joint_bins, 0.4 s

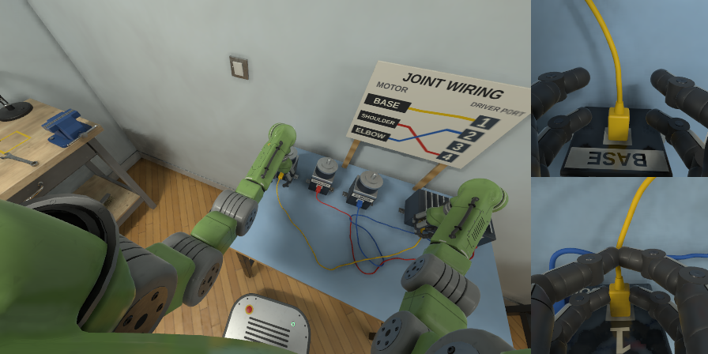R joints 31 15 45 38 42 -121 -70, 520 -463 57, 0 0 -100, 16 99 0, 0, tips 19 -5 143, 18 5 143, -18 13 145, -18 -14 146. L joints -10 24 32 42 42 -121 -46, 608 97 57, 1 -1 -100, 14 99 -1, 46, tips 19 31 147, 18 -31 147, -18 -31 147, -18 31 147. Torso joints 781. Base. Camera 102 19 769, 57 16 -81, 26 -96 0

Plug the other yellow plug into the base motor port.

129 121 133 132 130 125 129 0 128 128 128 128 128 128 128 128 128 128 128 128 128 127 129 129 129 127 129 94 128 128 128 128 128 128 128 128 128 128 128 128 128 128 128 128
